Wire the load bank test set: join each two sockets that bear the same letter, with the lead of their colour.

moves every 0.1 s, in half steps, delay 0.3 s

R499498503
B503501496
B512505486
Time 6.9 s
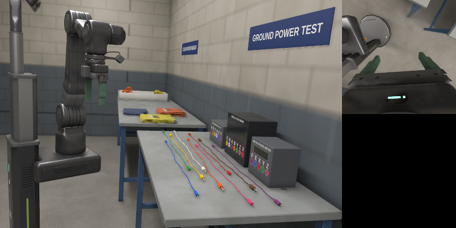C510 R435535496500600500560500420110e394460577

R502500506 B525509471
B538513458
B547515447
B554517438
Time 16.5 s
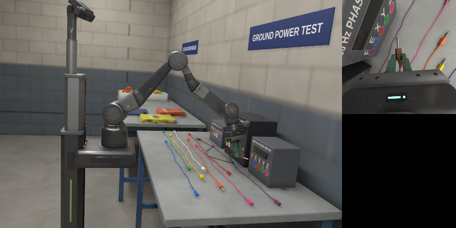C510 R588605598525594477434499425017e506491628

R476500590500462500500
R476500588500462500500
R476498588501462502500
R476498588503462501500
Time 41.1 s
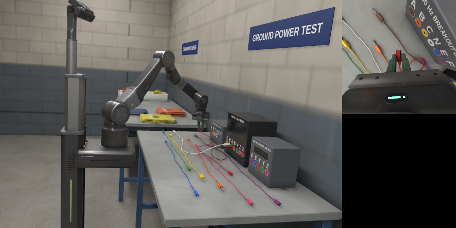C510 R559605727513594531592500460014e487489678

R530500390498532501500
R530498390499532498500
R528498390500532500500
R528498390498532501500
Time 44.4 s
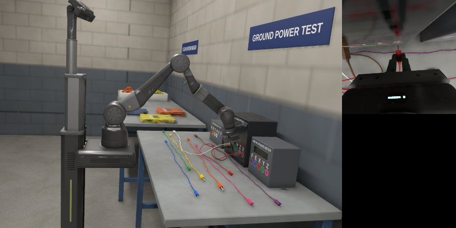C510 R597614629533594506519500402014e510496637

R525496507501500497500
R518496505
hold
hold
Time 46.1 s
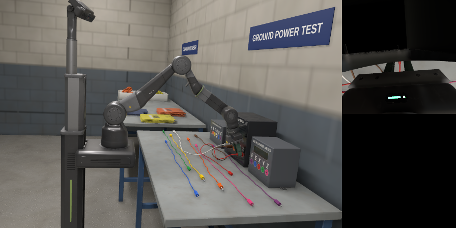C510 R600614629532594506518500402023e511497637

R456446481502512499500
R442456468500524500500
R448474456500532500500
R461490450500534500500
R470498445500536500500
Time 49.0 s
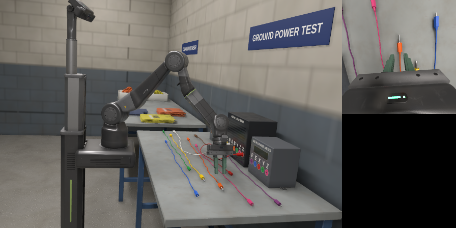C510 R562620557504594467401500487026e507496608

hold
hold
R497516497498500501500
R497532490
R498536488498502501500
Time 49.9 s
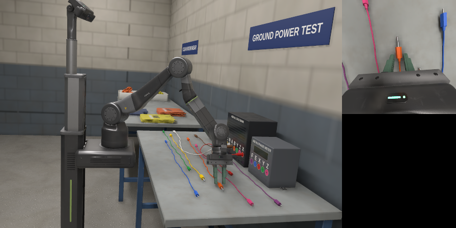C510 R562628554504594465401500488026e511501605

R499498503500500500474
R499498503
hold
hold
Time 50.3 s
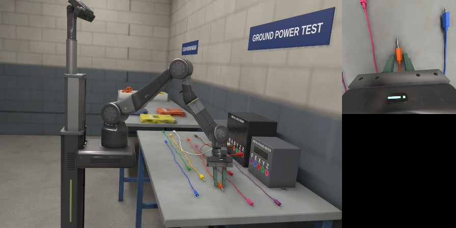C510 R562629554504594466401500488026e511502605

hold
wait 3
R497472509
R495444518500498500500
R497414524500488500500
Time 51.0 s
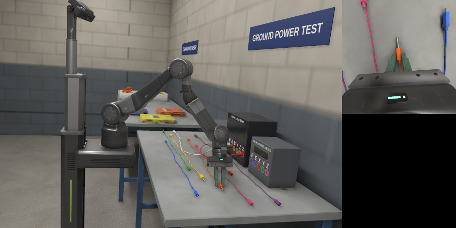C510 R562629554504594466401500488017e511502605

R499404530500480500500
R503422547500470500500
R505452568500464500500
R508472577500462500500
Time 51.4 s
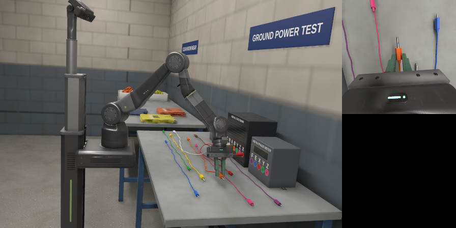C510 R562613559507594466402500480017e503491610

R509482581500462500500
R509490581500462500500
R509494581500460500500
R509496581502460499500
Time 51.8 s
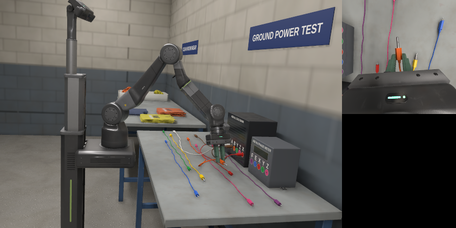C510 R565605577517594470413499450017e497484618

R508498584502462499500
R508498584500462500500
R508498584500462500500
R508498584502462499500
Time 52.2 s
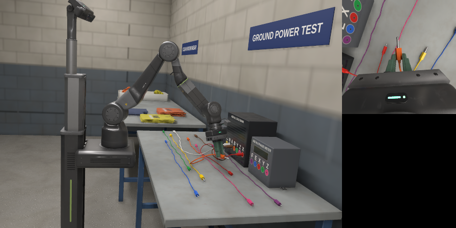C510 R567605592524594475429500430017e495481626

R508500584502462499500
R507498582500460500500
R507498582500460500500
R508498584500462500500
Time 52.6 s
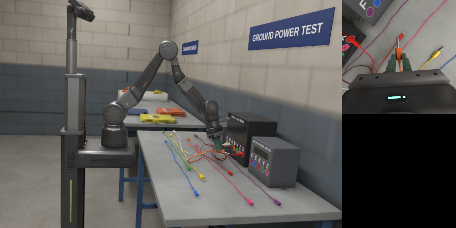C510 R569605610530594483452500412017e493480633

R510500583500462500500
R510502583503462501500
R512504582503462501500
R515508581500462500500
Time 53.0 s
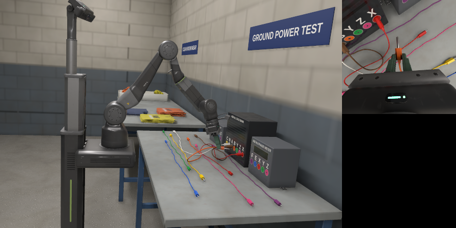C510 R572605628534594492480499402017e492480640

R519514580500462500500
R528522573500470500500
R535528562502478499500
R536532541502488499500
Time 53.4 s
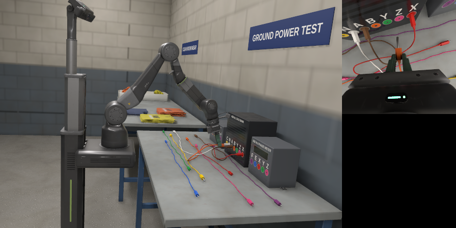C510 R577608648534594503511499401017e495483647

R531528519
R516518505500498500500
hold
hold
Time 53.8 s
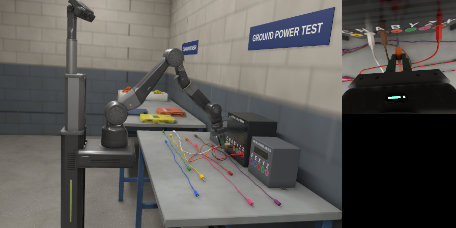C510 R584614655533594506519500402017e502490651

hold
hold
hold
R508496499
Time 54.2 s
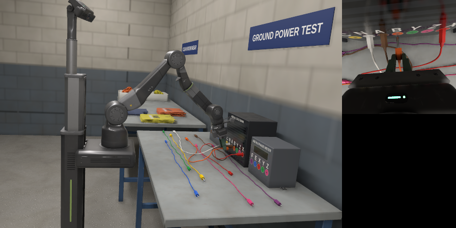C510 R584615655533594506519500402017e503491651

R517496501
R524498503
R525498505
R529498505
R533498506501500497500
R536498507
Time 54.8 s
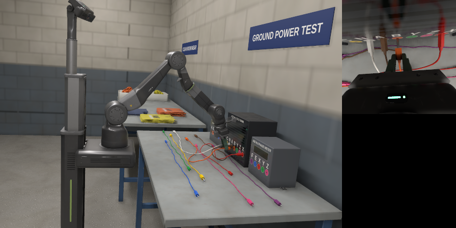C510 R589614656533594506519500402017e505493652

R540498508
R532498507
hold
hold
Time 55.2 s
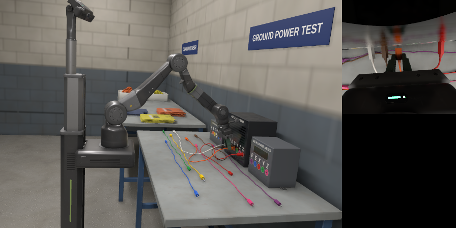C510 R593614657532595507519500402017e508496652

R511496503
R502496499
R497498499
R497498499501500496510
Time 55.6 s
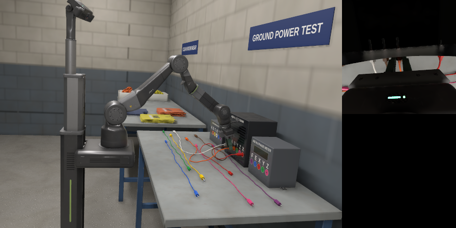C510 R594614657531595506519500402017e508496652

R498496501499500498509
hold
hold
R497498499
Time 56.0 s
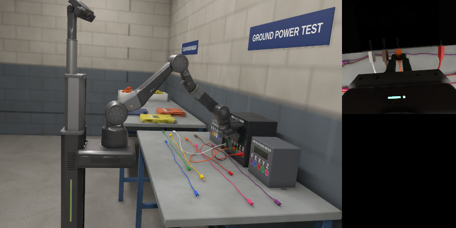C510 R594614657533594507519500402017e507495652

hold
hold
hold
hold
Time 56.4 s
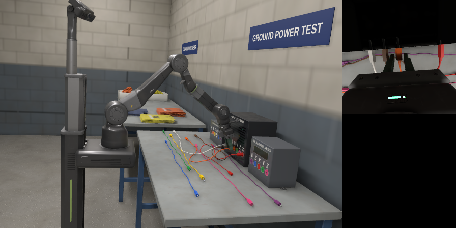C510 R594614657533594506519500402026e507495652

R489476497
R477454493502504499496
R461448483502514499500
R455458472500526500500
R464474461500534500500
R479488454500538500500
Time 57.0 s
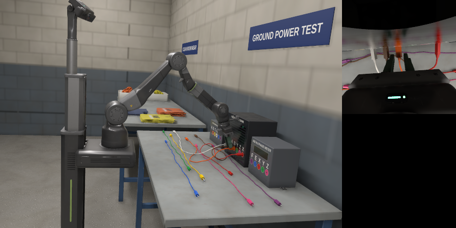C510 R590608656534594506517501401026e501489650

R489496451500538500500
R490498451500536500500
R492498448500536500500
R492498448500536500500
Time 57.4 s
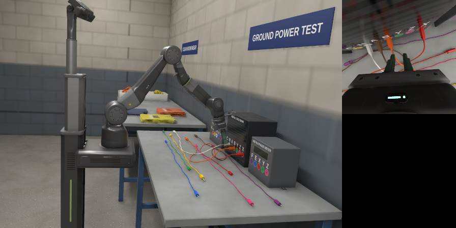C510 R584603647534594498491501400022e497485648

R492500450498538501500
R492500450498538501500
R494502449500536500500
R494502449500536500500
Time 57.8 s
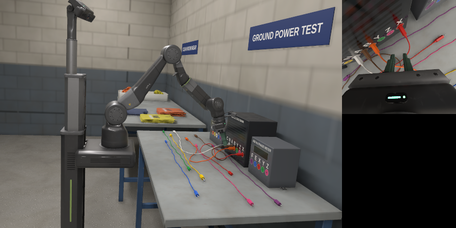C510 R582603636532594489465501406022e497484645

R494504449500536500500
R495504451500536500500
R494506449500538500500
R495508451499538498500
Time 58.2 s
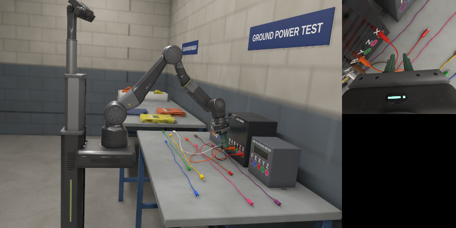C510 R581604625527594480440500420022e499486642

R494512454499536498500
R494514454500536500500
R494518456500536500500
R497522457500536500500
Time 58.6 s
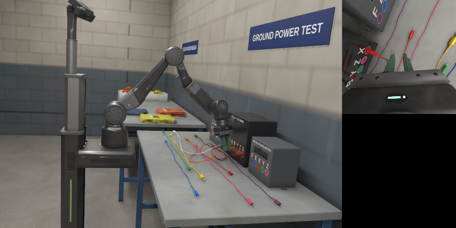C510 R580606614520594473418501442022e502488638

R495534459500536500500
R499542463500534500500
R499546471498522501500
R500542481500510500500
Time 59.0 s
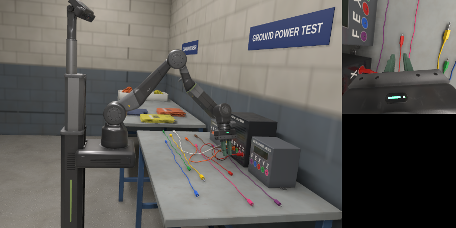C510 R579612604512594468406501467022e507493634

R499524492500504500500
R499506496
R498498501
hold
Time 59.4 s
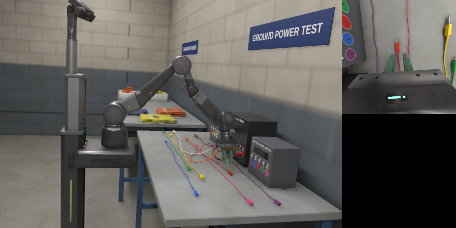C510 R580621599508594467403500478022e513499632

R500500500
R504508494
R511518488
R511524488
R505526490
